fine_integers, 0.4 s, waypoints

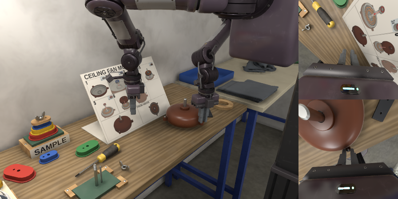R 288 -59 51, 0 1 -100, -40 -92 -1, 13. L 453 208 132, 0 -1 -100, 81 -59 1, 13. Base. Camera -215 796 577, 64 -65 -41, -71 -70 1
28795,-5900,5149,-30686,6429,-14,1275,45319,20823,13198,27925,14245,7,1307,0,0,0

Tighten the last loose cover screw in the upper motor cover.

28860,-6304,5251,-30967,-5001,33,1275,45382,20843,13217,27923,14241,7,1307,2,-5,-3
